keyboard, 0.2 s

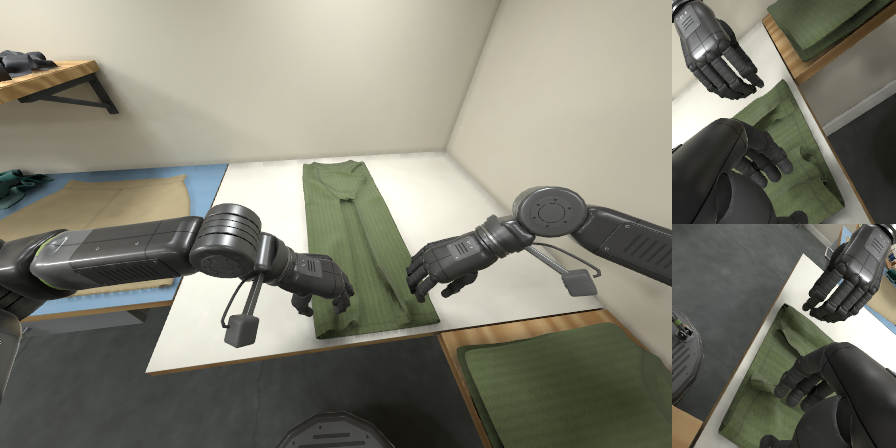R 193 401 216, -2 100 0, -99 -2 -10, 36, tips 15 21 124, 21 72 125, 4 72 126, -12 73 122, -28 75 109. L -21 401 185, 1 100 0, -98 1 -17, 36, tips 15 -21 124, 21 -72 125, 4 -73 125, -12 -73 121, -28 -75 109. Base. Head -3 35. Camera 472, 1 70 71, 100 -1 0

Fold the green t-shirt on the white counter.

R> f2 s4 q1 x1 L> d2 f2 s3 e1 x1
